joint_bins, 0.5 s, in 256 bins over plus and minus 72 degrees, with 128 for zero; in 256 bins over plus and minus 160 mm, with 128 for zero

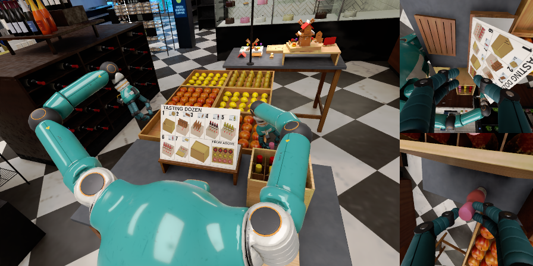R joints 100 35 -99 52 92 -82 -68, 622 -232 178, 9 -33 -94, -26 90 -34, 20, tips 0 -19 145, 12 19 147, -12 18 146. L joints 114 91 -90 88 -42 89 23, 435 316 427, 1 -49 -87, 100 1 1, 26, tips 0 22 146, 12 -21 147, -12 -21 147. Torso joints 485. Base. Camera -211 -205 902, 73 31 -61, 31 -94 -11

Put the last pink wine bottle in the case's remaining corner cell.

132 130 130 129 129 123 127 7 128 127 129 128 127 128 128 128 128 128 128 128 128 128 128 128 52 128 128 128 128 128 128 128 128 128 128 128 128 128
